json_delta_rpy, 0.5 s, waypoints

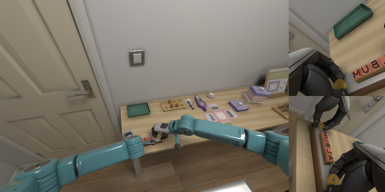R 393 -159 42, 0 0 -100, 68 74 0, 20, tips 13 30 124, 24 64 125, 5 67 125. L 392 2 42, 0 0 -100, -96 -28 0, 20, tips 13 -30 123, 24 -62 125, 6 -67 125. Base. Head -11 44. Camera 113 -16 669, 70 -14 -70, -20 -98 0

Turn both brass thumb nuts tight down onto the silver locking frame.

{"right": {"position": {"x": 0.3, "y": -0.2, "z": -0.2}, "rotation": {"roll": 0.0, "pitch": 0.0, "yaw": -0.1}, "grip": 0.40, "thumb": {"thumb_x": 2.1, "thumb_y": -9.5, "thumb_z": 0.1}, "index": {"index_x": -1.0, "index_y": 11.6, "index_z": 0.0}, "middle": {"middle_x": 1.0, "middle_y": 6.3, "middle_z": 0.0}}, "left": {"position": {"x": 0.3, "y": 0.5, "z": 0.0}, "rotation": {"roll": -0.2, "pitch": 0.2, "yaw": -0.6}, "grip": 0.38, "thumb": {"thumb_x": 1.6, "thumb_y": 8.7, "thumb_z": 1.0}, "index": {"index_x": 0.0, "index_y": -10.8, "index_z": 0.0}, "middle": {"middle_x": 1.0, "middle_y": -4.8, "middle_z": 0.0}}, "base": {"forward": 0.0, "left": -0.7, "turn_left": 0.0}, "head": {"pan": 1.0, "tilt": -0.3}}
